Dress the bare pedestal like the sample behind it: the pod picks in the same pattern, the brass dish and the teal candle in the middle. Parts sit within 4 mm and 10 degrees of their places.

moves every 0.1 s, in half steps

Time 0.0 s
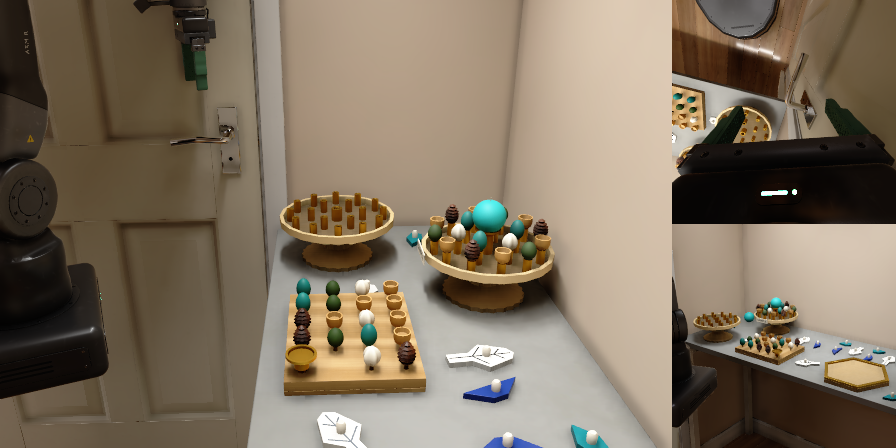C523 R431554562500600500461500592110e385471486

R501498498
B503495500
R499500497 B509484500
B517471500
B521463500
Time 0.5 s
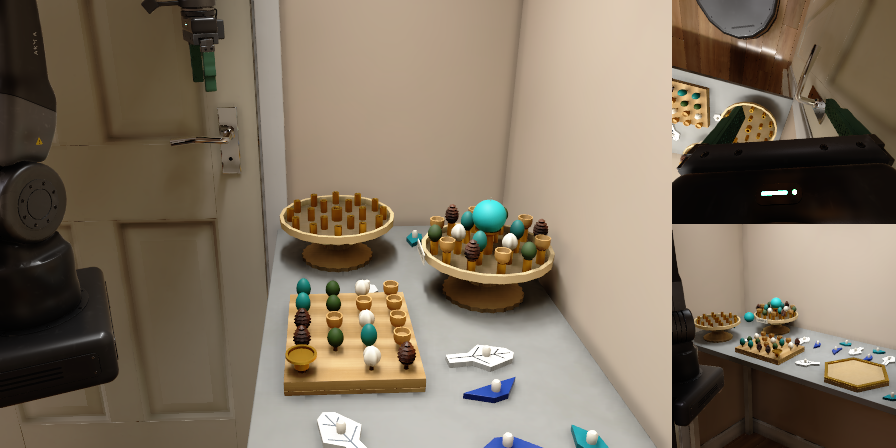C523 R439554556500600500461500592110e391471481

B520463500
B515473500
B507488500
hold
hold
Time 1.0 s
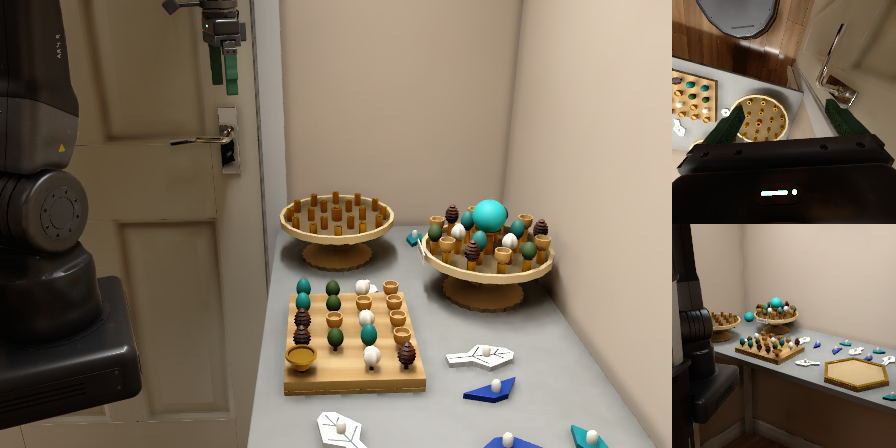C523 R447554550500600500461500592110e401471473

hold
hold
hold
hold
hold
R514506486500494500460
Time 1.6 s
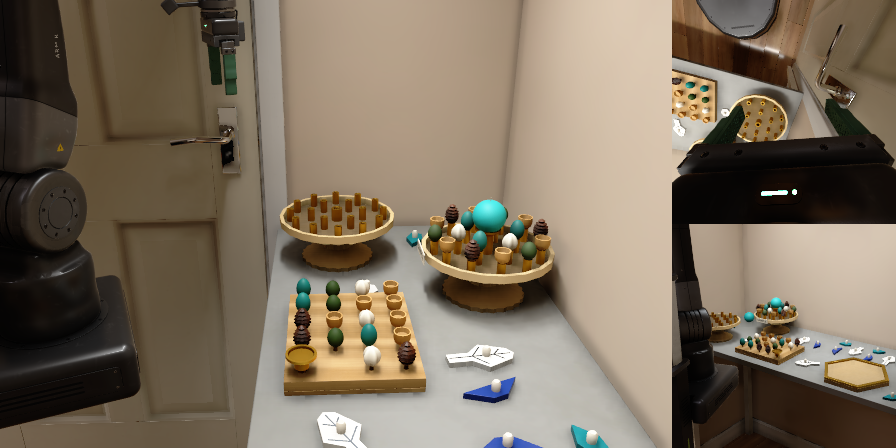C523 R447554550500600500461500592110e401471473

R533514472500486500460
R553530454500480500460
R565548444500476500500
R572558438500476500500
R574560439500476500460
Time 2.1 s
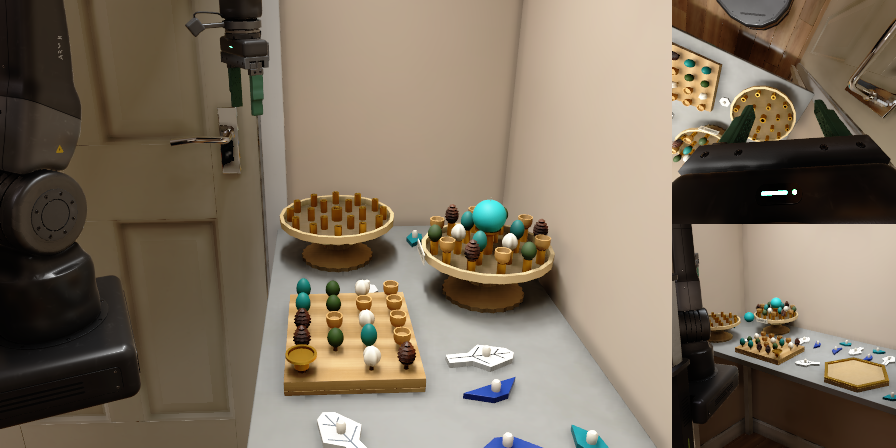C523 R461564538499600500445500583070e405471473

R574560439501476498463
R572562438501476498500
R572562438499476497500
R574562439499476497500
R572562438500476500500
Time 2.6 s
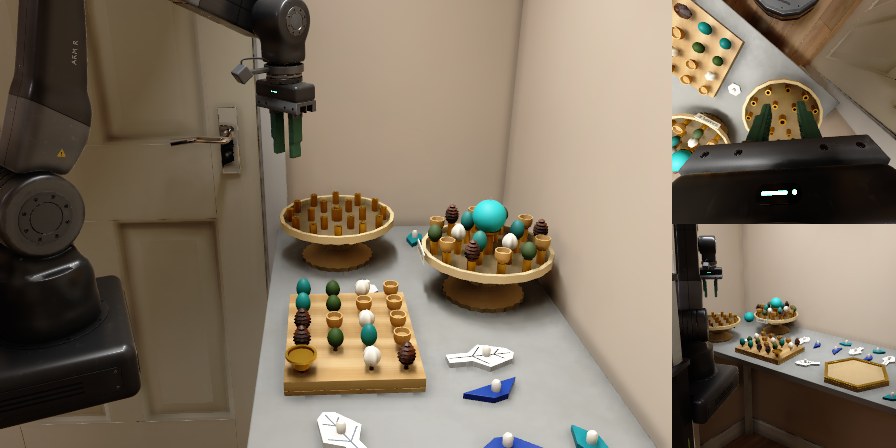C523 R481581522500600500427500569033e416474476

R572562438500476500500
R572562438499476497500
R571564440499476497500
R571564440500478500500
R571562440500478500500
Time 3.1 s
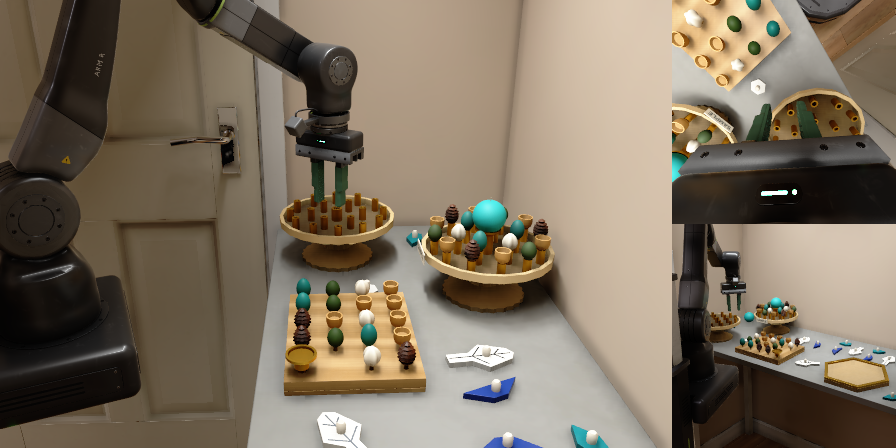C523 R500598505499600500414499551033e434480480

R571562440501476498500
R571562440499476497500
R569560439499476497500
R565556444501476498500
R553544454500478500500
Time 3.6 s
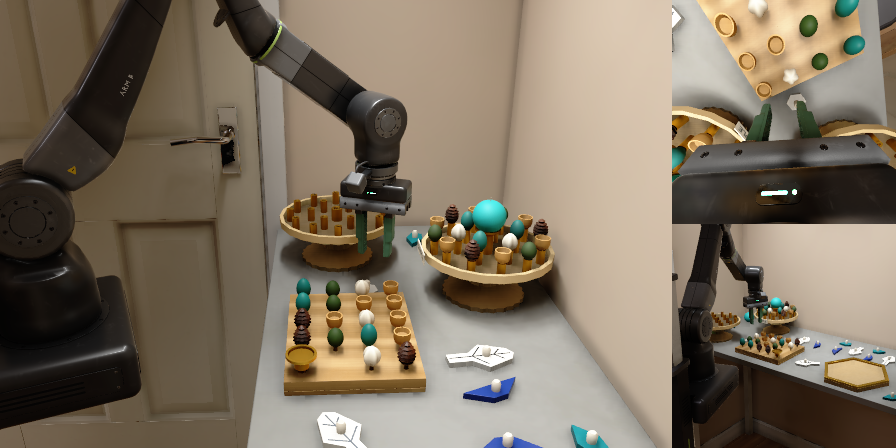C523 R519615489500600500405500531033e454491478

R537530467498482499500
R517514483499490497500
hold
R497498501500500500500
hold
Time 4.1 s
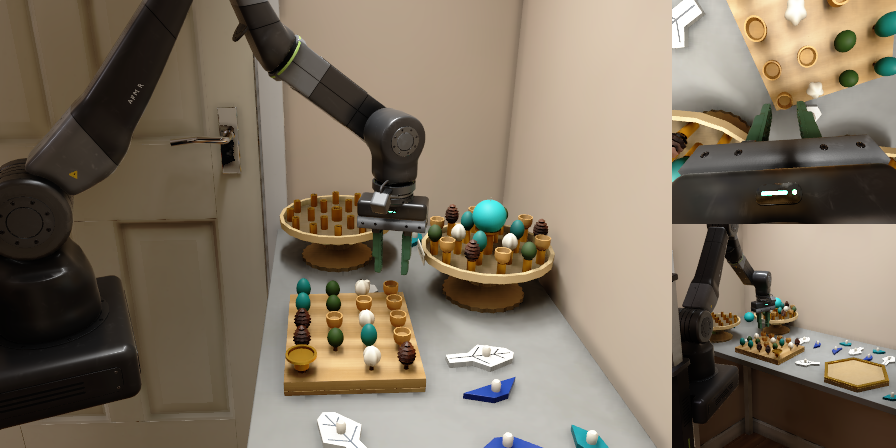C523 R524619485500600500403500523033e459495477

hold
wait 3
R496498500
hold
hold
hold
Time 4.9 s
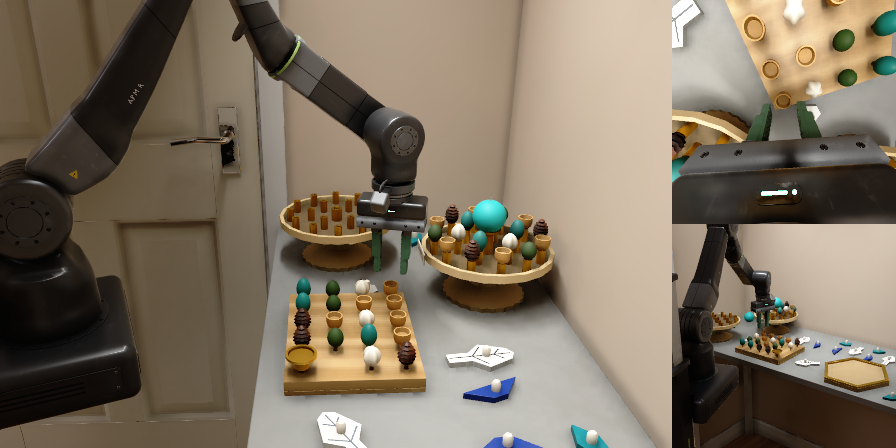C523 R524619485500600500403500523033e459495477

R500522500
R500544500
R500548500
R498536499
R498518499
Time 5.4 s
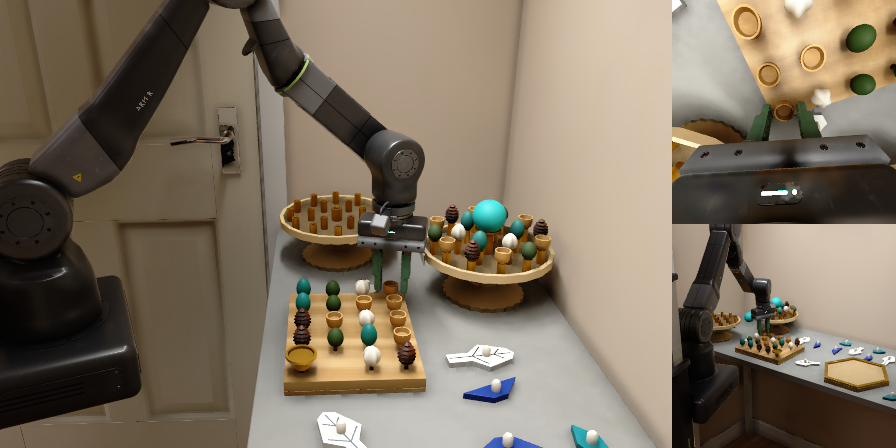C523 R524628485500600500403500523033e464500479

hold
hold
R498498499501500498488
hold
hold
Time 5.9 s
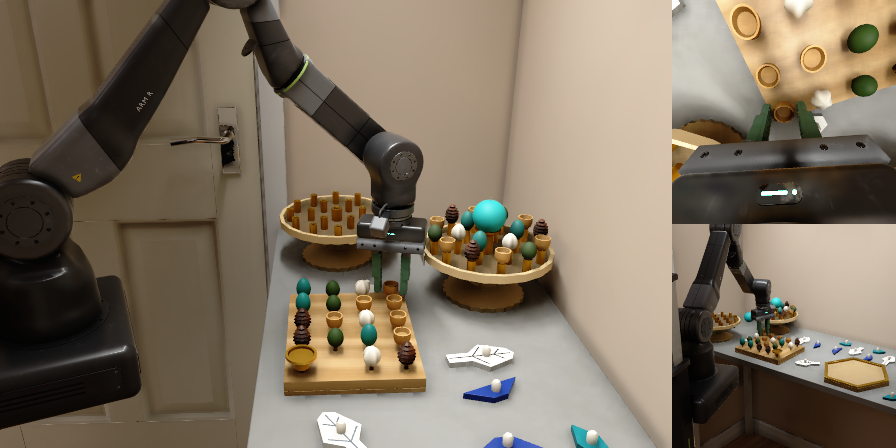C523 R524629485500600500403500523033e464500479

hold
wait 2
R497496501500500500496
R497478501
R497456501
R497426503
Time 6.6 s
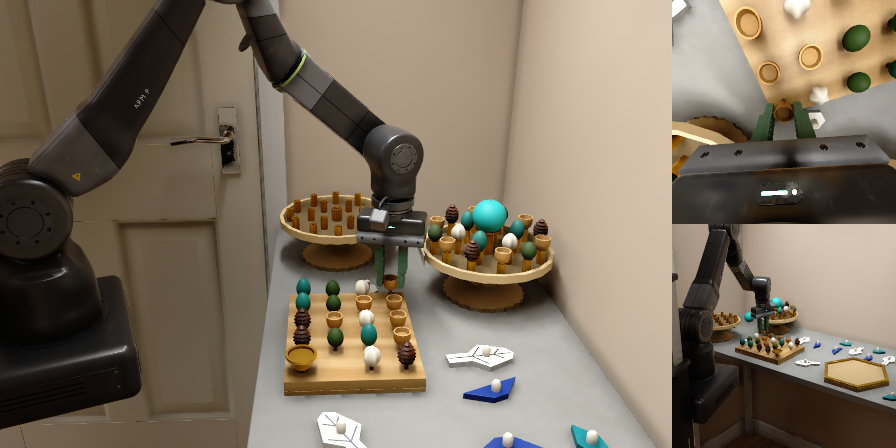C523 R524625485500600500403500523024e462497478

R492406510
R482398525
R471404540
R460418557
R451432569
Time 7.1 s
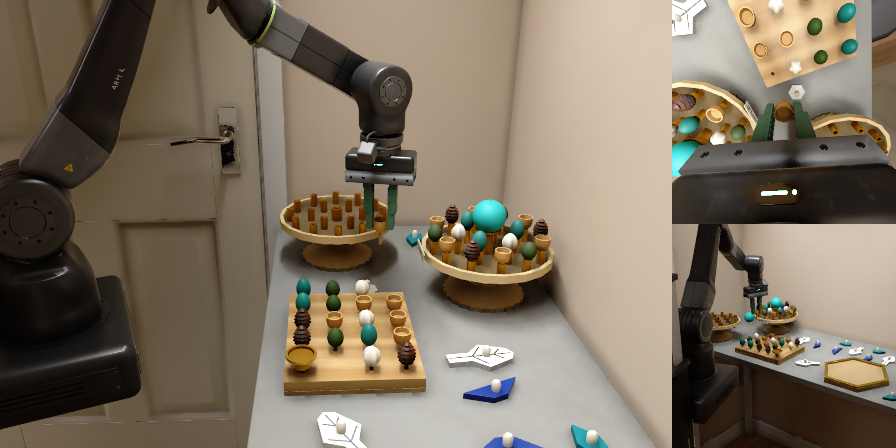C523 R519600494501600500403501523024e446486477

R445446579
R441458584
R438472587
R437480589
R437490589
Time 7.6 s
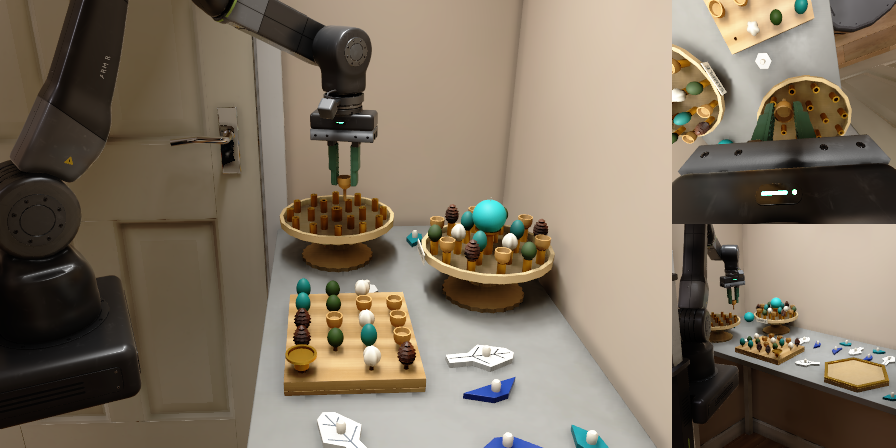C523 R503590517501600500403501523024e433481483

R437498589
R437506589
R439512590
R439518588
R442522580
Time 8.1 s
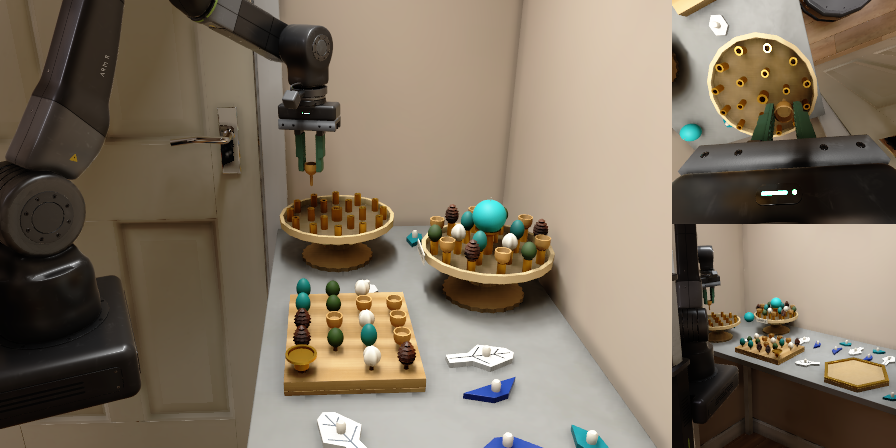C523 R487592542501600499403501523024e427482493

R454522561
R469518541
R486508520
hold
R499498497
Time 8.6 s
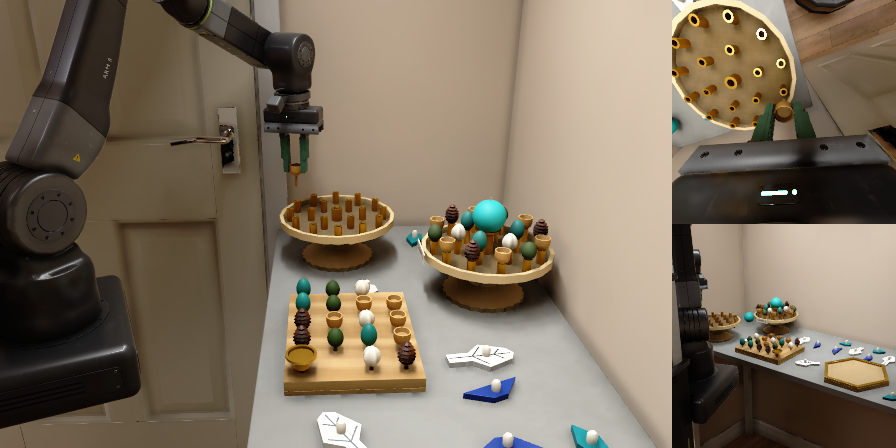C523 R480596552500600500403500523024e425485499

hold
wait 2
R500498496
R500498494
hold
hold
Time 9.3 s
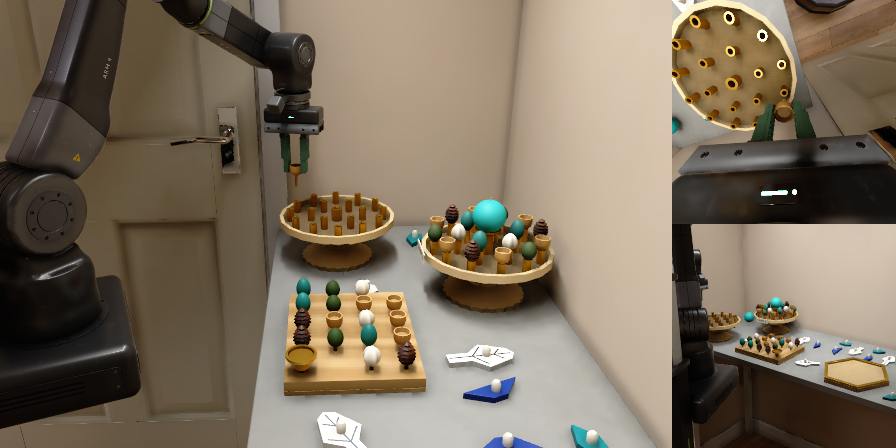C523 R480596552500600500403500523024e425485499

hold
R499518497
R501538498
R501542498
R499532497
R497526497
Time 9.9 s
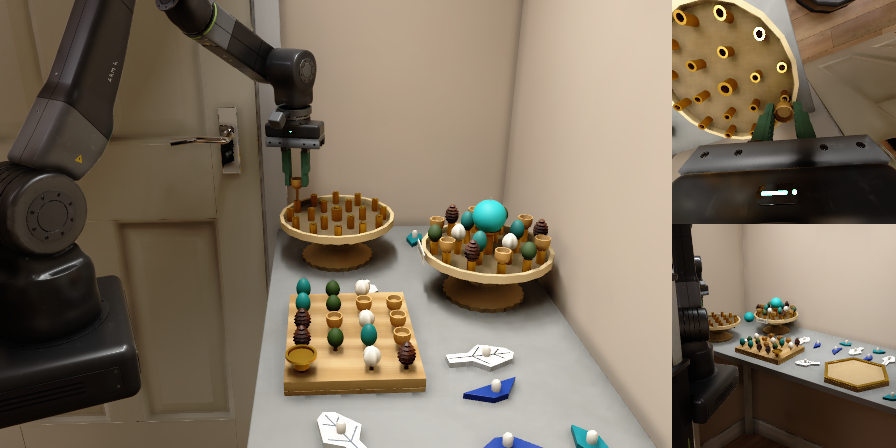C523 R481604552500600500403500523024e427487503

R499524497
R499522497
R499520497
R499512497
hold
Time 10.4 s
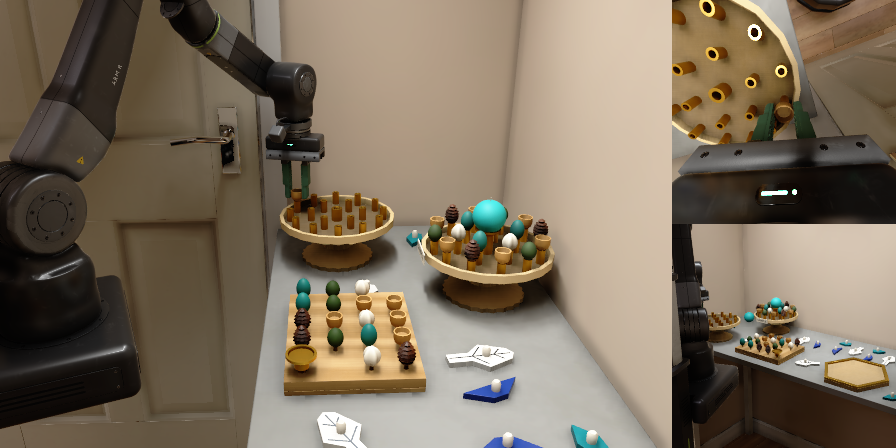C523 R481610552500600500403500523024e429490505

hold
R499498497500500500510
R499498497500500500509
hold
hold
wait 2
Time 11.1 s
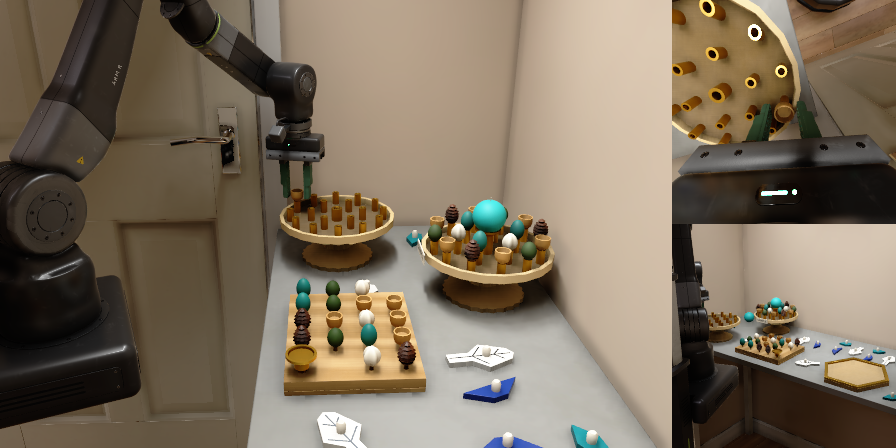C523 R481610552500600500403500523033e429490505

R499488497
R499468497
R505454487
R514452469
R529462447
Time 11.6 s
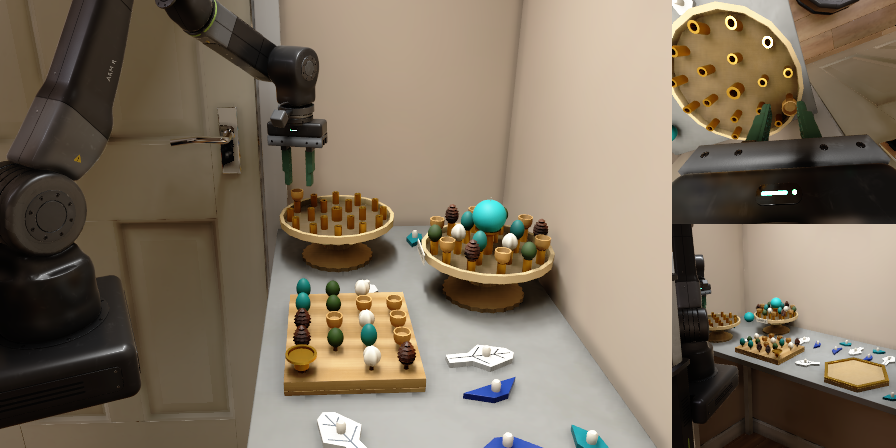C523 R482602549500600500403500523033e427486500

R544478423
R552494407
R553506403
R553514403
R553518405500500500500
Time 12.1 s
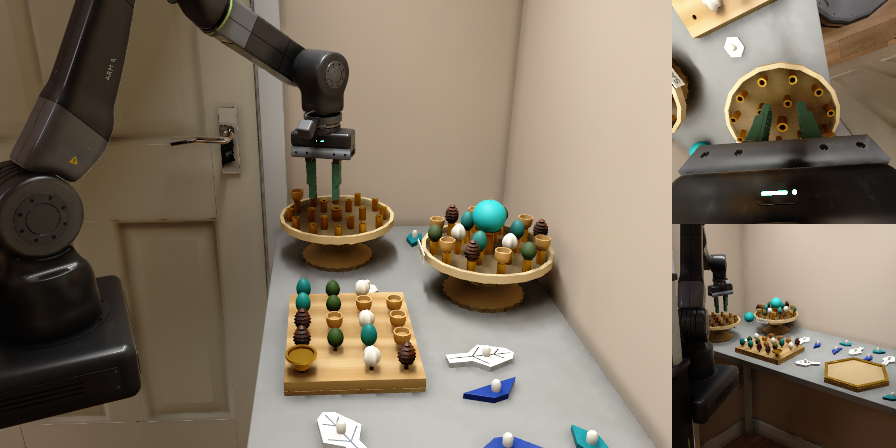C523 R497602523500600500403500523033e433484490

R551522404
R552524407
R552526407
R552528407
R552530407
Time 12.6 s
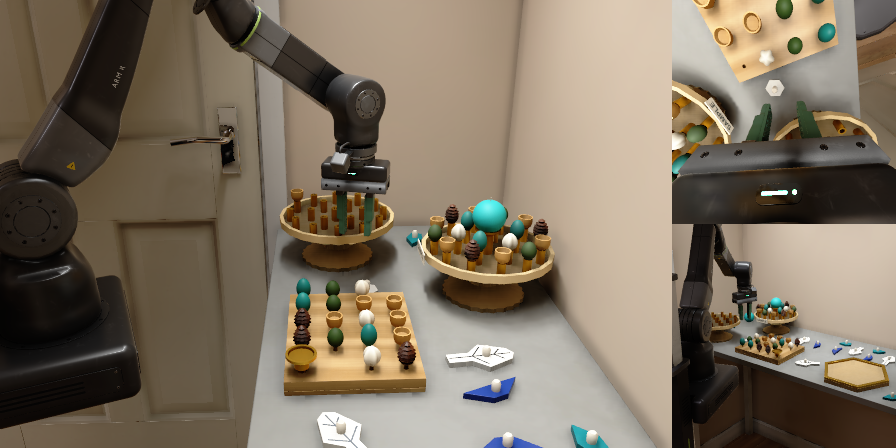C523 R511609498500600501403499523033e445486481

R551530408
R549532410
R548532411
R541530424
R531524443
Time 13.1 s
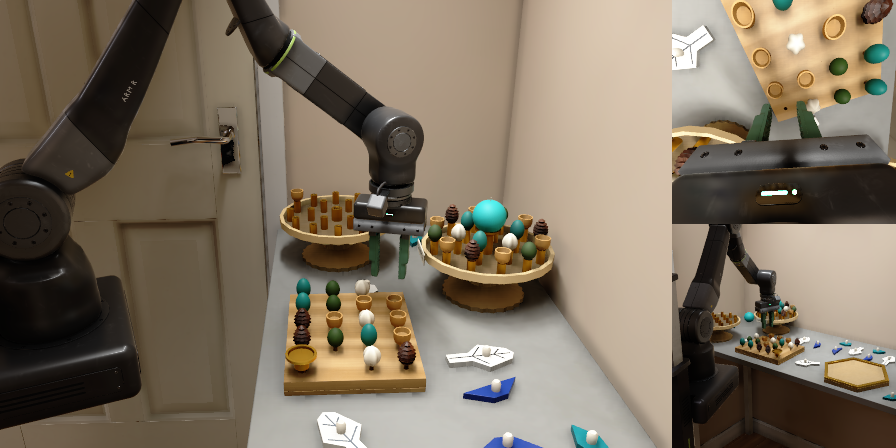C523 R523618475500600501403499523033e458492473

R518514466
hold
R501498498
hold
hold
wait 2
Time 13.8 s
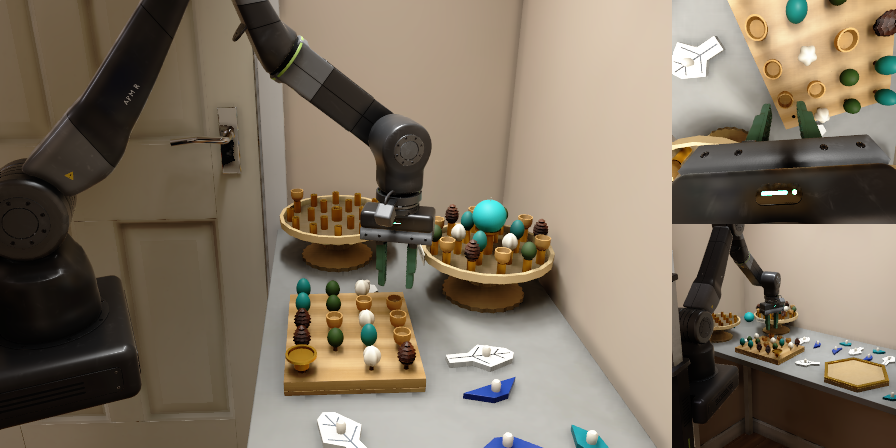C523 R525619472500600500403500523033e460494471

R497498503
hold
R497498503
hold
hold
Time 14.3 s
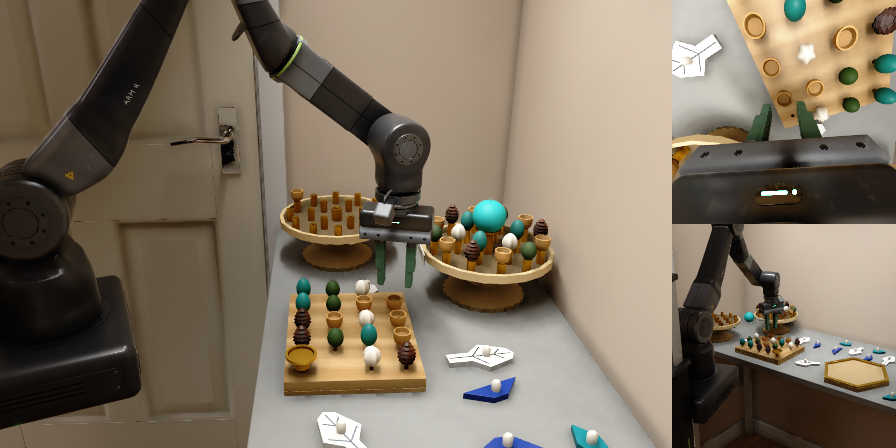C523 R525619473500600500403500523033e460494471

R498524499
R498546499
R498550499
R498536499
R496520499
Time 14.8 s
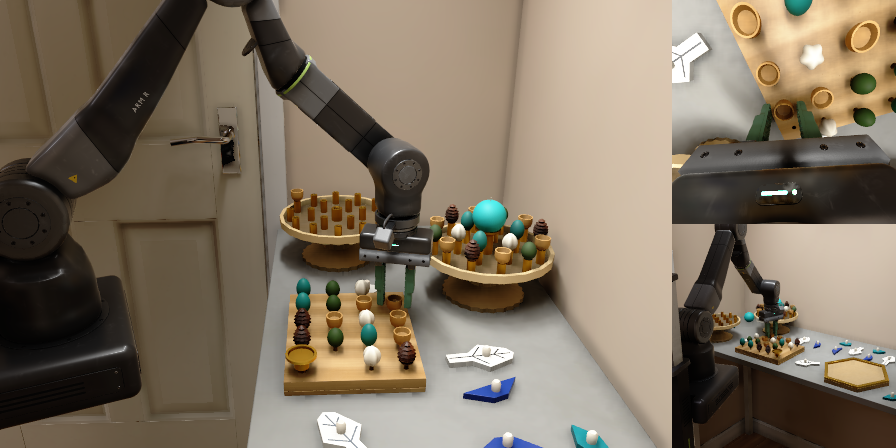C523 R525629473500600500403500523033e465499472

hold
hold
hold
R500498500500500500488
hold
hold
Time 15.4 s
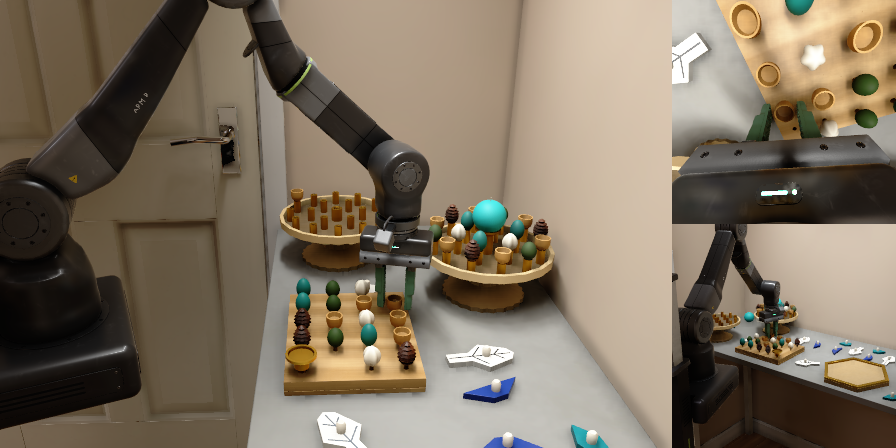C523 R525629473500600500403500523030e466499473

hold
hold
hold
R497488501500500500496
R497470501
R498444506
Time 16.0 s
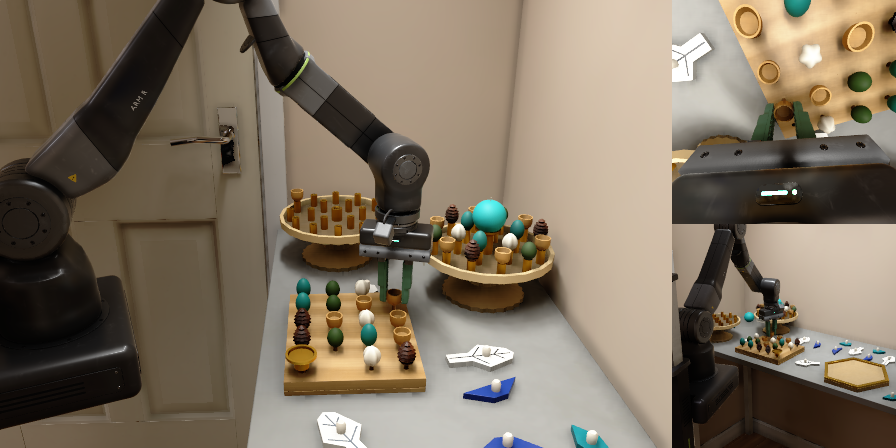C523 R525625473500600500403500523024e464498472

R497422514
R495412535
R495416556
R494426575
R494434586
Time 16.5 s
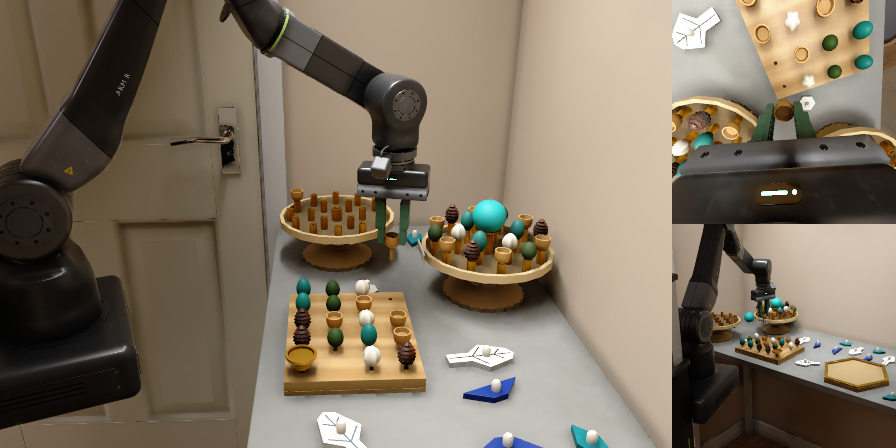C523 R524606484500600500403500523024e452489474

R494440592
R493448594
R491456598
R492464602
R491472604
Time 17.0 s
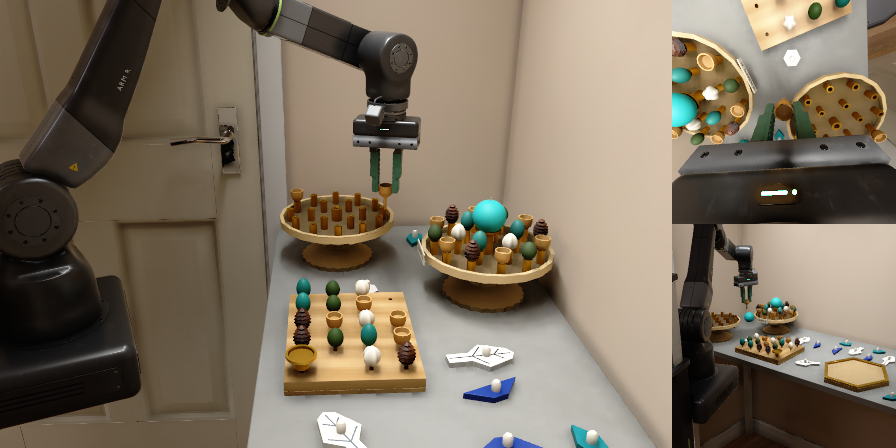C523 R523592513500600500403500523024e447488484

R491480604
R493488605
R493498605
R492512602
R493522598
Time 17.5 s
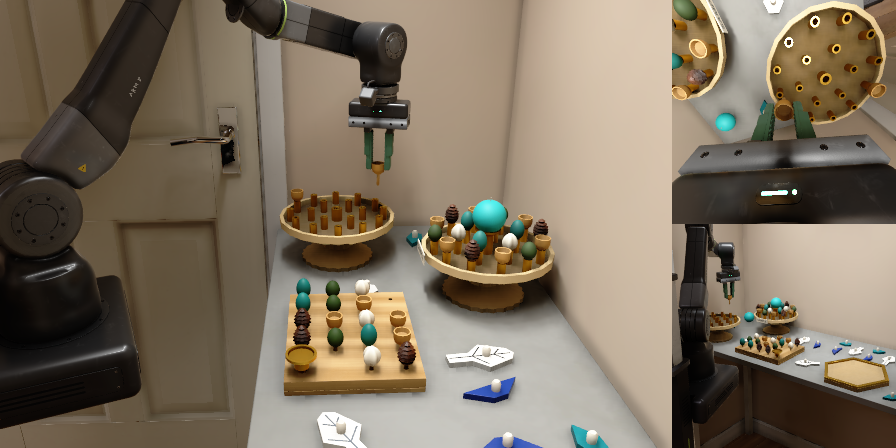C523 R522591542500600500403500523024e447495498

R495526584
R494526560
R496518533
R497506512
hold
